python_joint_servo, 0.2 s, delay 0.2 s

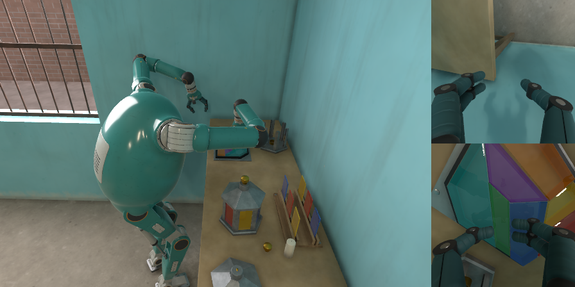R joints 95 33 -67 90 78 -92 -30, 494 0 847, 2 1 -100, -27 96 0, 26, tips 0 -23 130, 12 21 131, -12 21 131. L joints 86 105 -66 136 -101 71 -151, 419 345 932, 34 9 -94, -83 51 -25, 60, tips 0 39 145, 12 -38 147, -12 -38 147. Torso joints 427. Base. Camera -240 -1026 1627, 42 74 -53, 87 -49 2
right.servo_j([1.657, 0.571, -1.162, 1.563, 1.359, -1.613, -0.526])
right.gripper.move(0.026)
right.move_thumb(0.000, -0.023, 0.130)
right.move_index(0.012, 0.021, 0.131)
right.move_middle(-0.012, 0.021, 0.131)
left.servo_j([1.497, 1.830, -1.149, 2.379, -1.763, 1.241, -2.632])
left.gripper.move(0.060)
left.move_thumb(0.000, 0.039, 0.145)
left.move_index(0.012, -0.038, 0.147)
left.move_middle(-0.012, -0.038, 0.147)
torso.move(0.427)
base.move(0.000, 0.000, 0.000)

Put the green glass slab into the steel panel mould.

right.servo_j([1.707, 0.586, -1.121, 1.577, 1.410, -1.670, -0.516])
right.gripper.move(0.052)
right.move_thumb(0.000, -0.036, 0.133)
right.move_index(0.012, 0.034, 0.134)
right.move_middle(-0.012, 0.034, 0.134)
left.move_index(0.012, -0.039, 0.146)
left.move_middle(-0.012, -0.039, 0.146)
